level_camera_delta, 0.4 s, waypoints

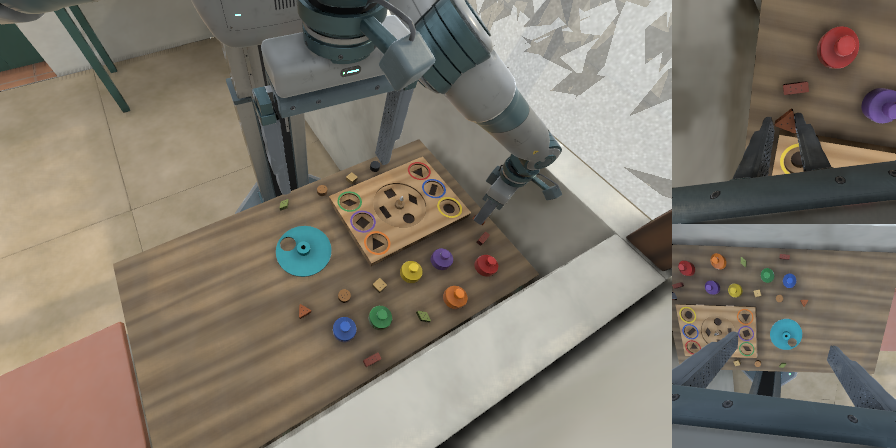R 8 323 271, 0 100 0, -93 0 -37, 128. L 429 741 461, 1 100 -1, -68 0 -73, 30. Base. Camera 804, 3 87 50, 100 -3 0

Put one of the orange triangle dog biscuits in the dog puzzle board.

R500500500500500500500 L392492638501481500497 B500500500
